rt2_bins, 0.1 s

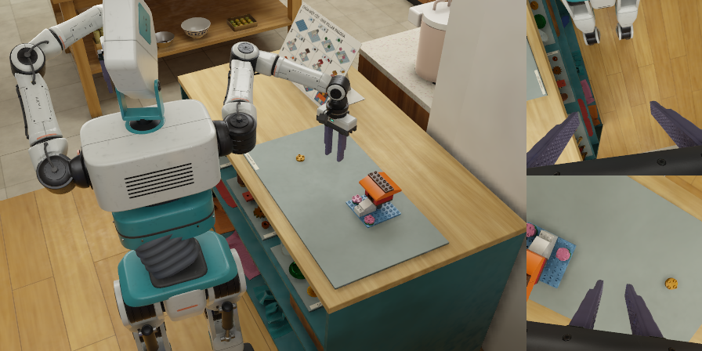R 174 -591 922, 0 0 -100, 90 44 0, 40. L 440 -6 1172, 0 0 -100, 0 100 0, 128. Base. Camera -1179 69 2165, 71 -22 -67, -32 -95 -3

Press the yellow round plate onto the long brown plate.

0 143 135 121 129 128 135 176 128 128 128 128 128 128 0 128 128 128
